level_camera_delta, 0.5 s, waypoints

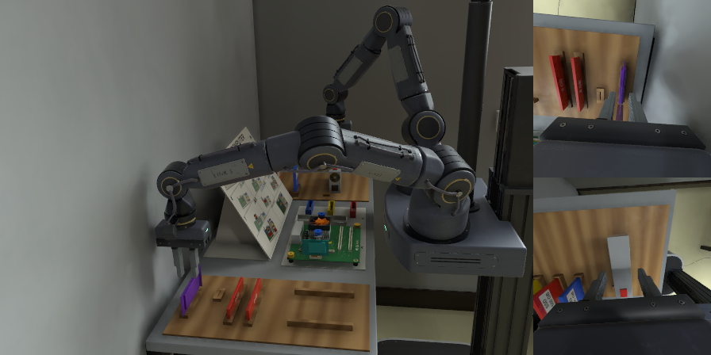R 221 562 1718, 0 100 0, 99 0 -15, 56. L -211 589 995, 0 100 0, -98 0 19, 24. Base. Camera 679, -2 35 94, 100 5 0

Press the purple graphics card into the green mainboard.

R500500500 L500545501501500501500
